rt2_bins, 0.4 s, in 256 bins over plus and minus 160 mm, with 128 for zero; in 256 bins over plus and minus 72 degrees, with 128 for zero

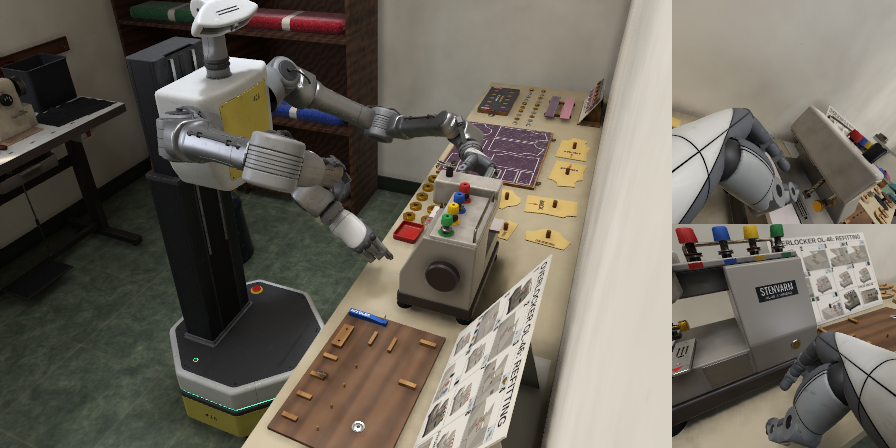R 557 -107 68, 46 46 -76, 73 -68 3, 23, tips 14 22 134, 16 76 136, 7 47 80, -11 43 71. L 705 94 171, -22 -94 -24, -97 23 0, 7, tips 16 -34 134, 17 -67 135, 7 -47 80, -11 -43 71. Base. Camera 949 -1158 894, -37 75 -55, 91 42 -4

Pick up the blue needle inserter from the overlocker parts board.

0 129 85 135 128 127 99 227 128 131 128 129 122 127 128 128 128 128 128 128 128 128 128 128 128 128 236 128 128 128 128 128 128 128 128 128 128 128 128 128 128 128
